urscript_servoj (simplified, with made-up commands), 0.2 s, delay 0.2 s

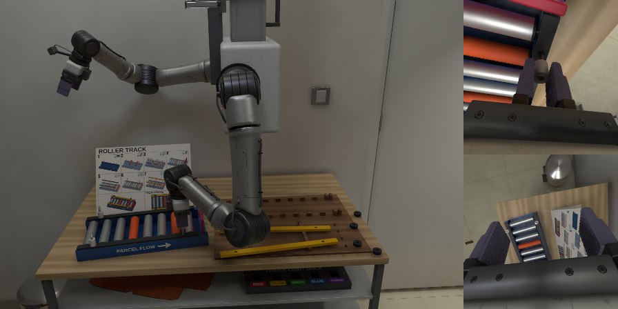R joints 77 18 -52 90 48 -107 52, 635 -90 540, 50 0 -87, 0 -100 0, 94. L joints -5 26 -43 126 15 -103 -118, 245 132 105, 0 0 -100, -19 98 0, 19. Torso joints 520. Base. Camera 95 1270 810, -2 -93 -37, -100 4 -3
right: servoj([1.3495, 0.3078, -0.9041, 1.5696, 0.8310, -1.8686, 0.9036])
right: rq_move(0)
left: servoj([-0.0832, 0.4497, -0.7546, 2.1951, 0.2686, -1.8059, -2.0584])
left: rq_move(204)
set_torso([0.520])
set_base([0.000, 0.000, 0.0000])

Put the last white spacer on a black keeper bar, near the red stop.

right: servoj([1.3502, 0.3073, -0.9040, 1.5687, 0.8311, -1.8686, 0.9034])
left: servoj([-0.0985, 0.4441, -0.7534, 2.1389, 0.2501, -1.7470, -2.0780])
left: rq_move(213)
